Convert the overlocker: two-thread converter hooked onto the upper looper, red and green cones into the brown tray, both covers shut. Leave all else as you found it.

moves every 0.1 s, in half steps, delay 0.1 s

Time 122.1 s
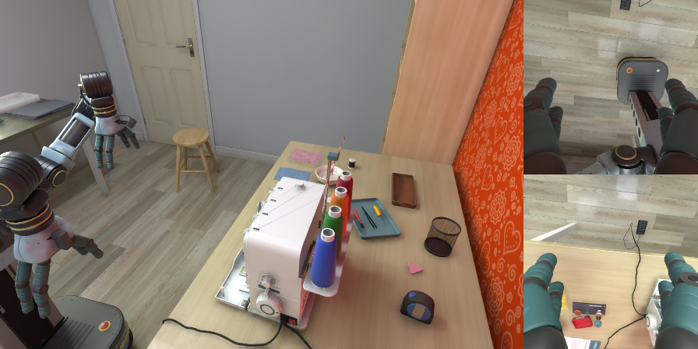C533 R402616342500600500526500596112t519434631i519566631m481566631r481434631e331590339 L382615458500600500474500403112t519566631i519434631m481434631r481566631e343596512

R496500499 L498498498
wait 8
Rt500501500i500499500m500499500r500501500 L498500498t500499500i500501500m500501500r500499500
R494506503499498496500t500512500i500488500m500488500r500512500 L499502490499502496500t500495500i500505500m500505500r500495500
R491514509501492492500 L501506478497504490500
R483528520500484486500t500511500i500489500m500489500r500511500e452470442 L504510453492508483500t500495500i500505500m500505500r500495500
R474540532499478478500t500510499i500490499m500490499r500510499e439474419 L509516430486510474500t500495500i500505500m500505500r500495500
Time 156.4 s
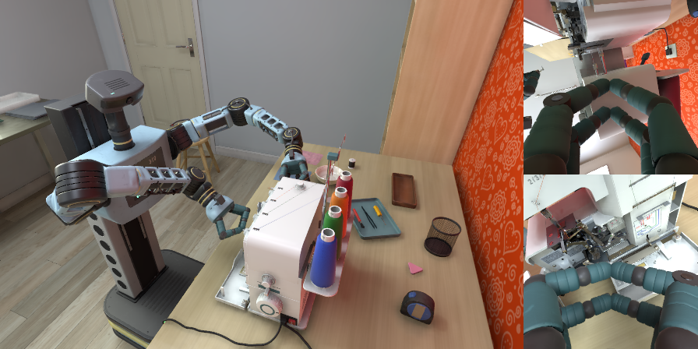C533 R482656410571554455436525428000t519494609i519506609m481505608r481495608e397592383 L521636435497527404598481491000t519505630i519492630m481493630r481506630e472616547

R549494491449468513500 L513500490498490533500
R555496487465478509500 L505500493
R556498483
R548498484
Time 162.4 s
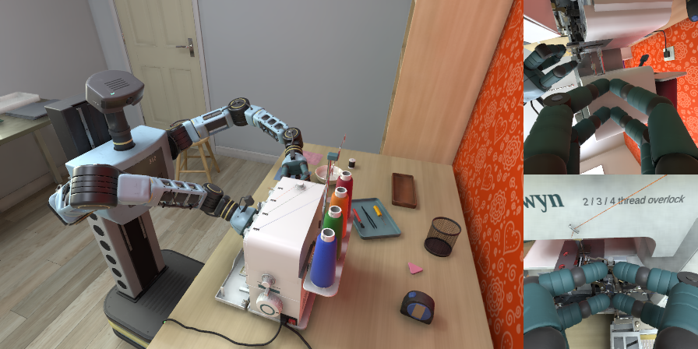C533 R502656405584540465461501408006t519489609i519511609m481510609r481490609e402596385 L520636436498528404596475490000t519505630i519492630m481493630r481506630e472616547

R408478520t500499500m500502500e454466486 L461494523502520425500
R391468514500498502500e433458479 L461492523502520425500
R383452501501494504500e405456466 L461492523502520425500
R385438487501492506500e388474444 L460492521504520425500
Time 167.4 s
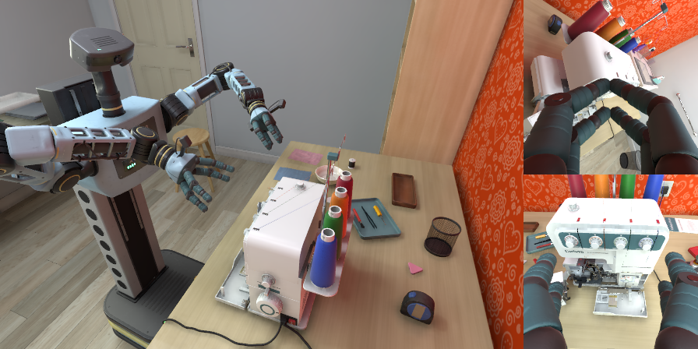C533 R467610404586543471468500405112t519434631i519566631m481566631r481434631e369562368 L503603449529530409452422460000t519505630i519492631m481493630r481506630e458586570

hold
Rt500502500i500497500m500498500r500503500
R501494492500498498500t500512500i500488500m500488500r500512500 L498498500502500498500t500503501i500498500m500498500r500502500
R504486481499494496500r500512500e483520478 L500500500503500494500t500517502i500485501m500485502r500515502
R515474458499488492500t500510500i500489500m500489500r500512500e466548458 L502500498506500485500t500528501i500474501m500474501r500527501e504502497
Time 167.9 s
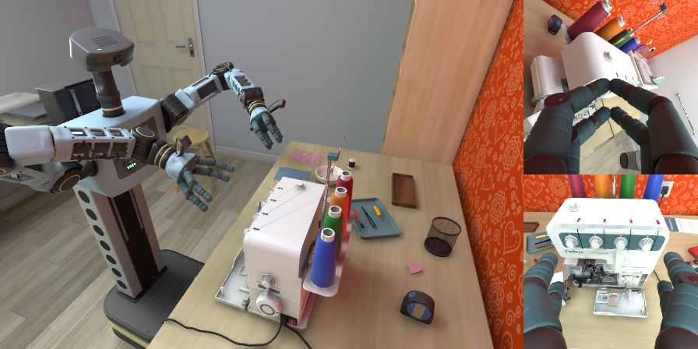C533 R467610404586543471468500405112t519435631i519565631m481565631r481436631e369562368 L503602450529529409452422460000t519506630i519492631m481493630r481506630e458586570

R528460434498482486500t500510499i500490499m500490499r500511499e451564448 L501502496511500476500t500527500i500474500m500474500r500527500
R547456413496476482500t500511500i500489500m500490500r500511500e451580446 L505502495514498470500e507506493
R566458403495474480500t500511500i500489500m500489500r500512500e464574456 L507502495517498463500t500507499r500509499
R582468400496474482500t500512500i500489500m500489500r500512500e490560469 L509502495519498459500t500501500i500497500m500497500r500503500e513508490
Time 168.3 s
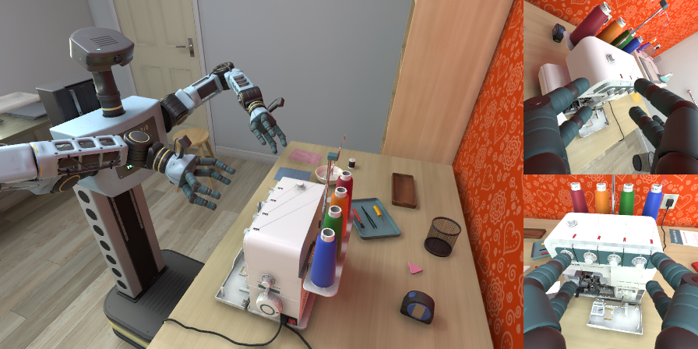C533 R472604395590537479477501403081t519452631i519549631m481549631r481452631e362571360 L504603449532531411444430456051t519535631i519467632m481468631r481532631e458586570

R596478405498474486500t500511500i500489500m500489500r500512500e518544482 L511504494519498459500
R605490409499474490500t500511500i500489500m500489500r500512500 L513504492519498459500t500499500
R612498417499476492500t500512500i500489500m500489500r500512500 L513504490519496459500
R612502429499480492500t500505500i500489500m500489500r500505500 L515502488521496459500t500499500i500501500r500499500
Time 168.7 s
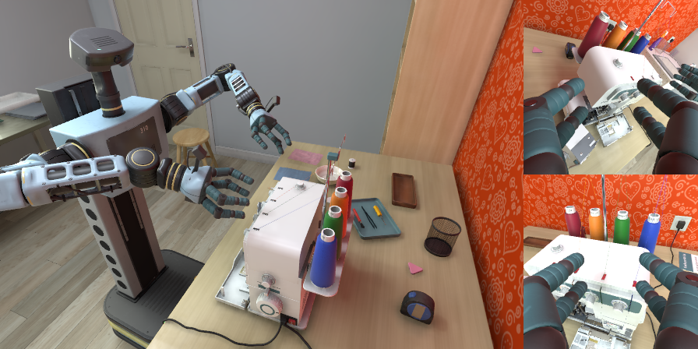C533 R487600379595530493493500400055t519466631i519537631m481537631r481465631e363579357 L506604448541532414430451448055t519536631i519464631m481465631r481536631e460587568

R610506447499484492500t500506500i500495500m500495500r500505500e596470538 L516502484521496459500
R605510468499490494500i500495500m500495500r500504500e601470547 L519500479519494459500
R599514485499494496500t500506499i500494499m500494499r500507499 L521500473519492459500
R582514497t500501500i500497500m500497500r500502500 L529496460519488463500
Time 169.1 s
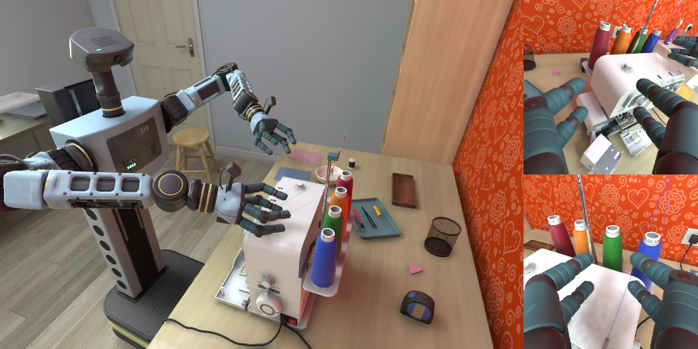C533 R506602369596527503503500400038t519474631i519528632m481528632r481472631e378575362 L510604445550531419422475442054t519535631i519465631m481465631r481535631e463585564

R561510502 L537492441518484465500
R537506503m500501500 L546486417513478474500e540466390
Rt500499500 L551480398506474483500e539468366
L557482394501476492500e530476361
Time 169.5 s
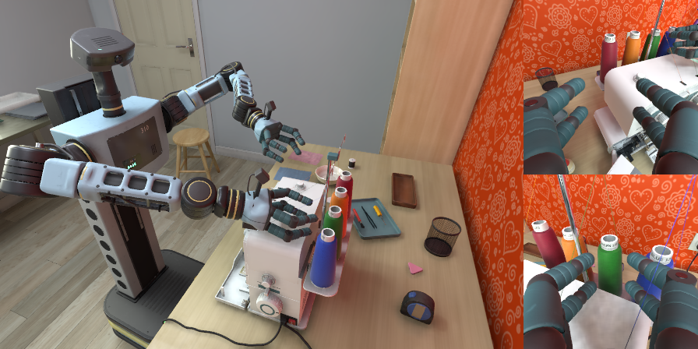C533 R518604368596526505505500400034t519475631i519525631m481525631r481475631e390574368 L517604437563528427425497434054t519535631i519465631m481465631r481535631e468581552

R500498502 L559490397497480496500e523490368
L563500413498486498500e515502385
L563510427498490500500
L553512447
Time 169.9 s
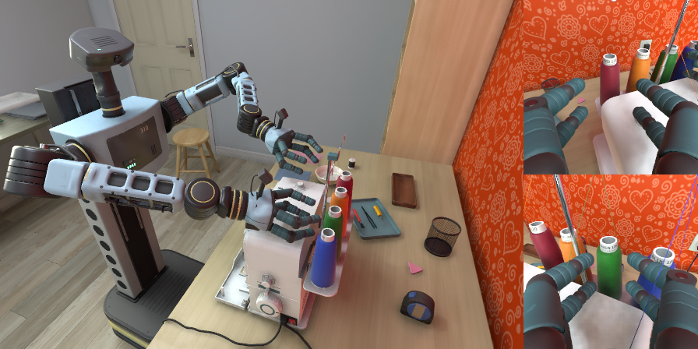C533 R519604368596526504504500400035t519475631i519525631m481526631r481475631e391574369 L527602419572526436433501425054t519535631i519465631m481465631r481535631e473578530

L541512462
L525506478
hold
hold
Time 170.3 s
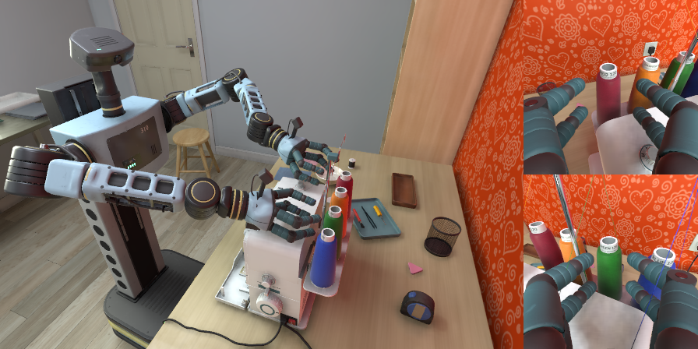C533 R519604368596526504504500400035t519475631i519525631m481526631r481475631e391574369 L535604412574526438435500424054t519535631i519465631m481465631r481535631e474581519

hold
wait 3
L501500504
hold
hold
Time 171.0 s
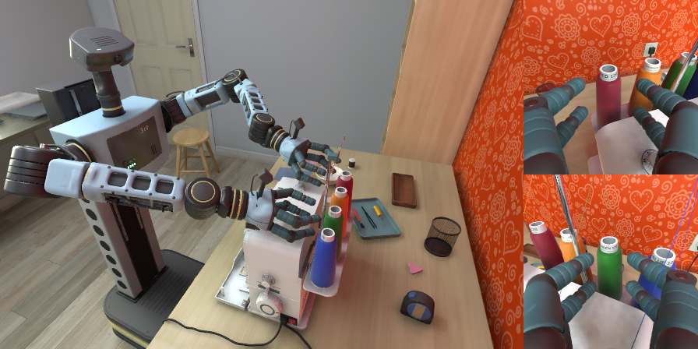C533 R519604368596526504504500400035t519475631i519525631m481526631r481475631e391574369 L536604411574526437435500424054t519535631i519465631m481465631r481535631e474581519

hold
hold
R506502503 L506500497
R517504504 L515504490
R529508506 L524508483
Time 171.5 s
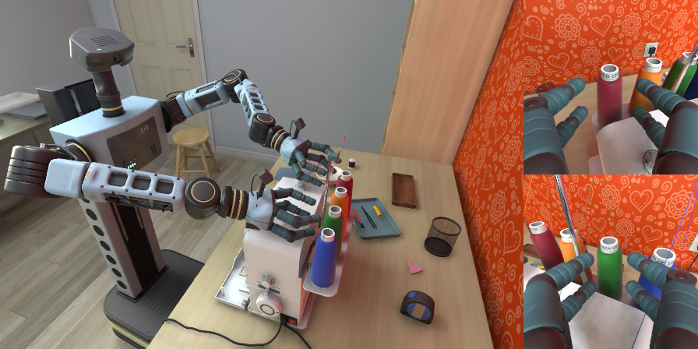C533 R520604368596526504504500400035t519475631i519525631m481526631r481475631e391574369 L536604411574526437435500424054t519535631i519465631m481465631r481535631e474581518

R537510505 L529510478
R537510505 L529508478
R531508506 L526508480
R525504505 L522506483
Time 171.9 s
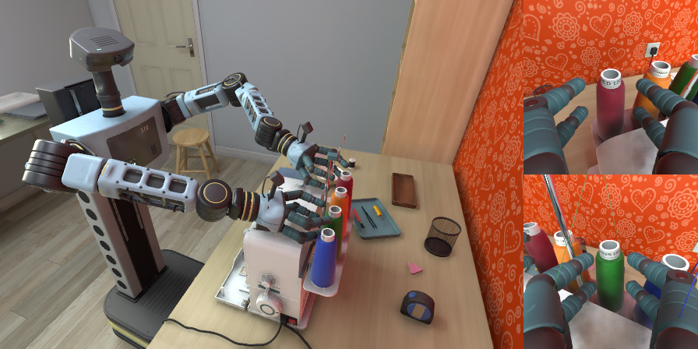C533 R526606369596526505505500400035t519475631i519525631m481526631r481475631e398574374 L541606407573526437435500424054t519535631i519465631m481465631r481535631e474583513

R521504503 L516504486
R512502502 L509502491
hold
hold
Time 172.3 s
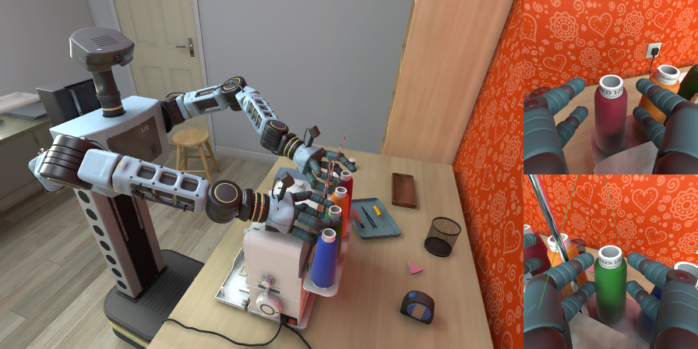C533 R530607369596526505505500400035t519475631i519525631m481526631r481475631e402575378 L545607404573526437435500424054t519535631i519465631m481465631r481535631e473585509

hold
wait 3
R496500503
hold
hold
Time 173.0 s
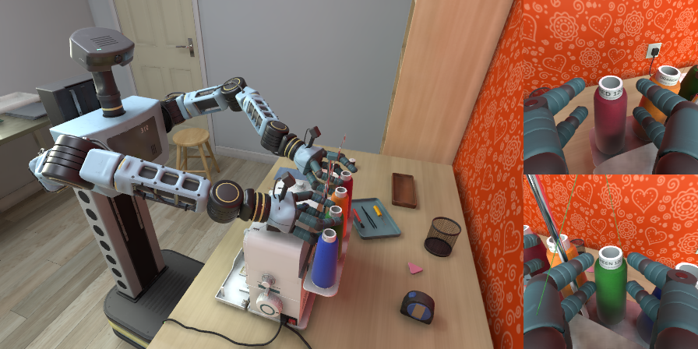C533 R530607369596526504504500400035t519475631i519525631m481526631r481475631e403575378 L545607404574526437435500424054t519535631i519465631m481465631r481535631e473585509

hold
Rt500506500i500494500m500495500r500505500 Lt500495500i500505500m500505500r500495500
hold
Ri500494500m500495500r500505500 Lt500495500i500505500m500505500r500495500
Rt500503499i500494498m500494498r500506498 Lt500495500i500506500m500505500r500495500
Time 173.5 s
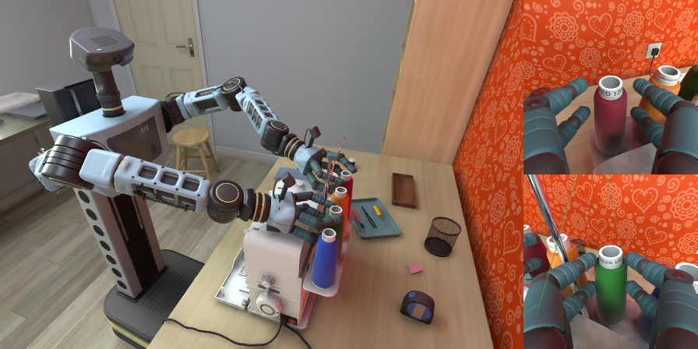C533 R530607369596526504504500400029t519478632i519523632m481524632r481476632e403575378 L545607404574526437435500424046t519531631i519468632m481468631r481531631e473585509

Rt500509496i500485494m500485495r500515495 Lt500495500i500506500m500505500r500495500
Rt500515494i500476490m500476491r500524491 Lt500494500i500506500m500505500r500495500
Rt500516494i500475490m500475490r500525490 Lt500494500i500506500m500505500r500494500
Lt500494500i500506500m500506500r500494500
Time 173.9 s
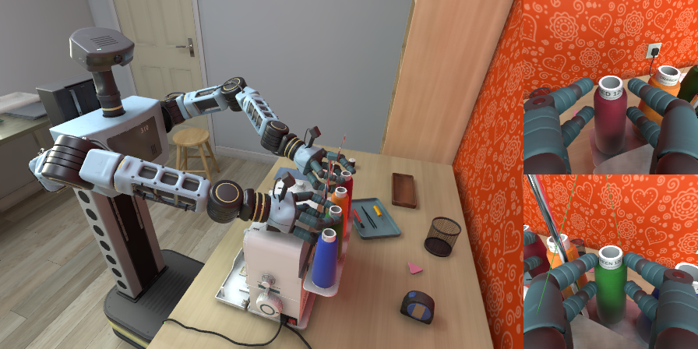C533 R530607369596526504504500400026t519479631i519521631m481523631r481478631e403575378 L545607404574526437435500424034t519525631i519474632m481473631r481526631e473585509

Lt500494500i500506500m500501500r500499500
Ri500476490 Lt500494500i500506500
Lt500496499i500506498m500508498r500492498
L498500502t500491496i500516494m500518494r500482494
Lt500488495i500519492m500522493r500479493
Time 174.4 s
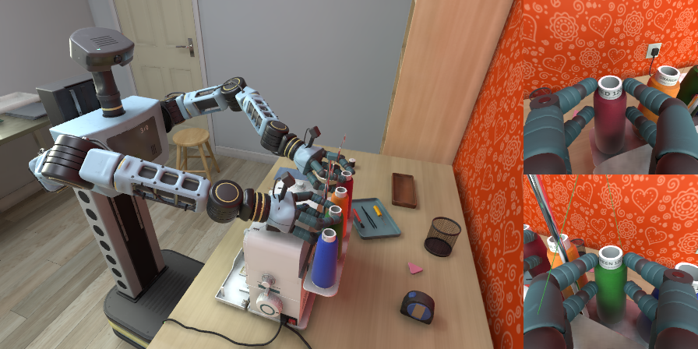C533 R530607369596526504504500400026t519479630i519521631m481523631r481478631e403575378 L545607404574526437435500424026t519520632i519478632m481474632r481525631e473585509

Li500518493m500520494
Lt500489496
Lt500488495i500520492m500522492r500478492
Lt500486494i500522491m500524491r500476491
Lt500485494i500524490m500526490r500474490
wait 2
R496494503 L498496502e497492494
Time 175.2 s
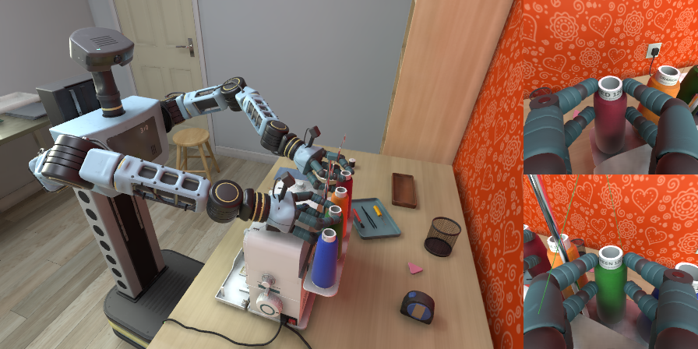C533 R530607369596526504504500400026t519479630i519521631m481523631r481478631e403575378 L545607404574526438435500424023t519519630i519480631m481475631r481524631e473585509

R496482503e502486502 L498482502e497480494
R496462503e504470501 L498464500e497466496
R496448503e504456503 L496448503e499456496
R496446503e506452503 L496444503e501452496
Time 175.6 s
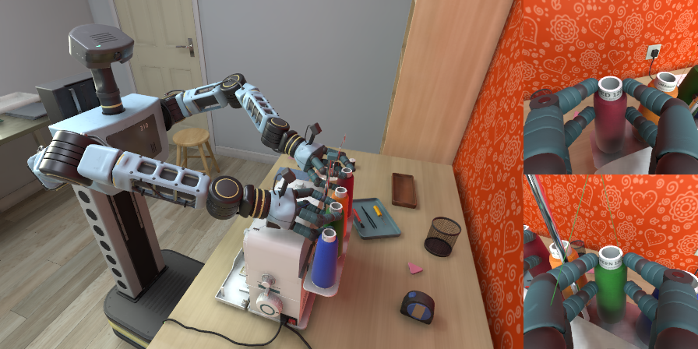C533 R530604369596526504504500400026t519479630i519521631m481523631r481478631e402572378 L545604404573526437435500424023t519519630i519480631m481475631r481524631e473582509

R496458503e506462501 L496456503e501462496
Le501482496
hold
hold
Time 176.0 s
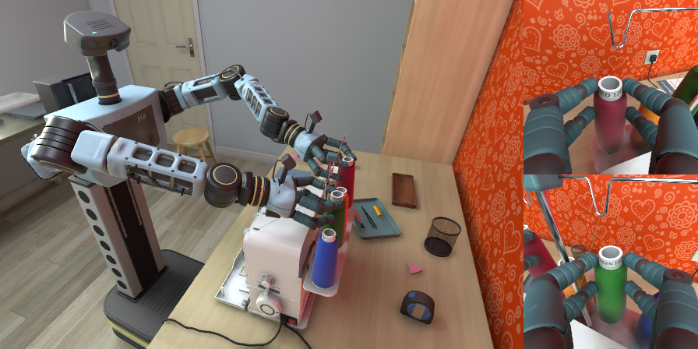C533 R530597369596526504504500400026t519479630i519521631m481523631r481478631e403565378 L545597404574526437435500424023t519519630i519480631m481475631r481524631e473575509

hold
hold
R494486503 L496486503
R494472503 L497476504
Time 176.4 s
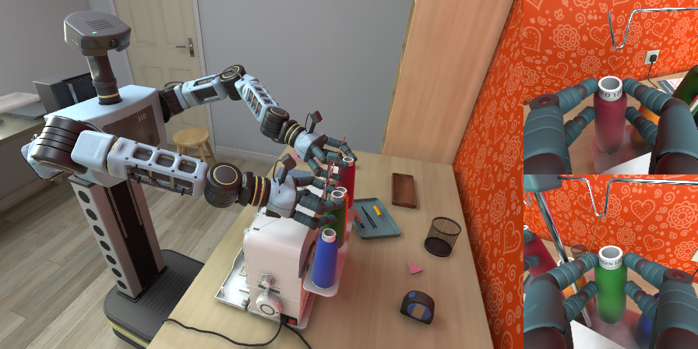C533 R530597369596526504504500400026t519479630i519521631m481523631r481478631e402565378 L545597404574526437435500424023t519519630i519480631m481475631r481524631e473575509

R486454500 L497456510500502498500
R471442498 L495444523
R443444497 L486448548e496466545
R420454503500502498500 L471464572500498500500
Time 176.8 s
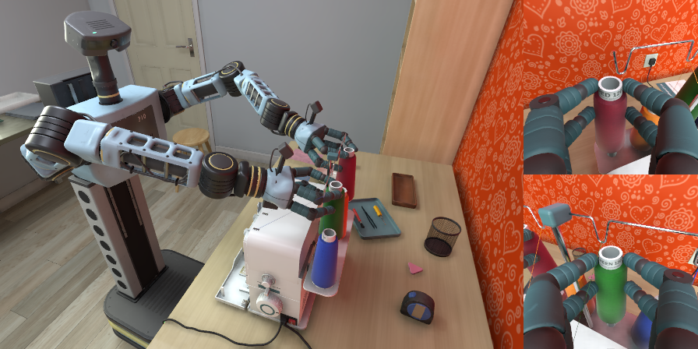C533 R528590369596526504504500400026t519479630i519521631m481523631r481478631e401561379 L545590406573526437435500424023t519519630i519480631m481475631r481524631e473572510

R406466522 L444476584500496500500
R401474547500504500500 L422482585
R405482575500506500500 L408482583500496500500
R409488591500508502500e431526449 L406482581500496500500e483480587
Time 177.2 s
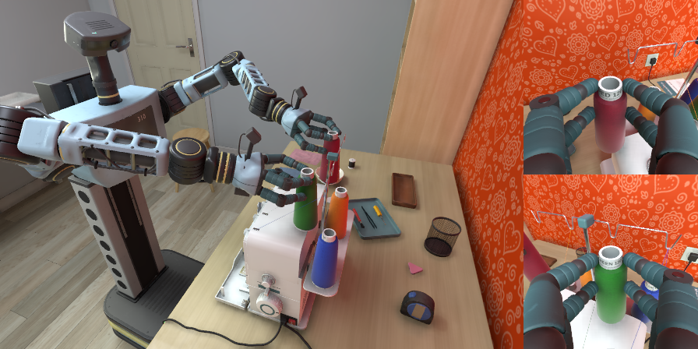C533 R512584373597525502502500400026t519479630i519521631m481523631r481478631e385556371 L536586419574525438436500423023t519519630i519480631m481475631r481524631e472567525

R416490594500508500500e448536454 L411484574500494500500
R423492587500508500500e464528468 L422486565
R440494566500506500500e477518481 L440490548500496502500
R460496548 L458494534
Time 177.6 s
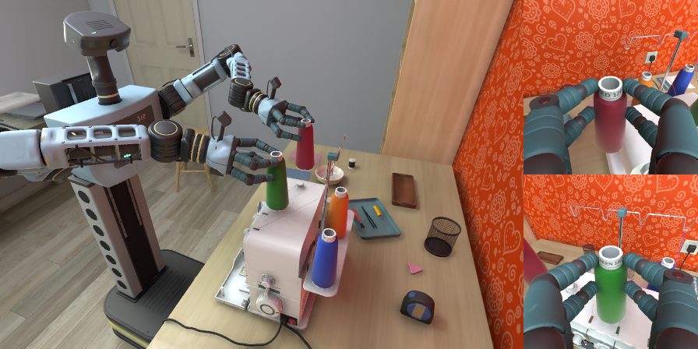C533 R499583387597525497497500400026t519479630i519521631m481523631r481478631e375561363 L521583431576525440438500422023t519519630i519480631m481475631r481524631e469564539

R477498527500502502500 L476496519
hold
hold
L496498501
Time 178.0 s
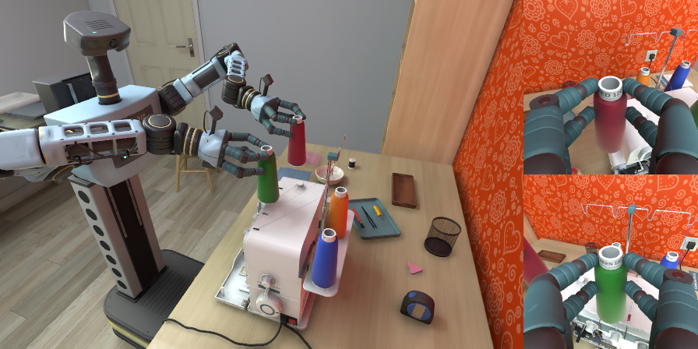C533 R495583392596526496495500400026t519479630i519521631m481523631r481478631e373561362 L518583435576526441439500421023t519519630i519480631m481475631r481524631e468564544

hold
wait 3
Lt499486495i501524489m501526490r501474490 B500505500
B499514500
B498525499
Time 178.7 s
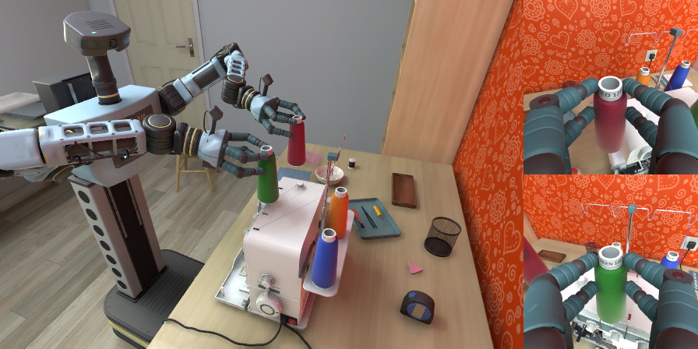C533 R495583392596526496495501400026t519479630i519521631m481523631r481478631e373561363 L518583435576526441439500421023t519519630i519480631m481475631r481524631e468563544

B497535499
B496543499
B496550500
B496556499
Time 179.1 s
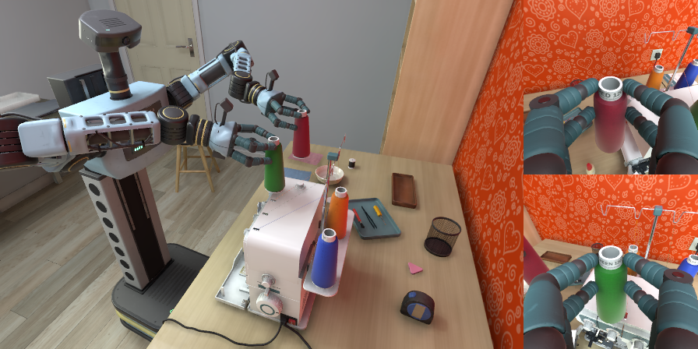C533 R500583405596526496495501400026t519479630i519521631m481523631r481478631e378561376 L523583448576526441438500421023t518519630i519480631m481475631r481524631e473564558

B495560499
B494563499
B495564499
B495563499
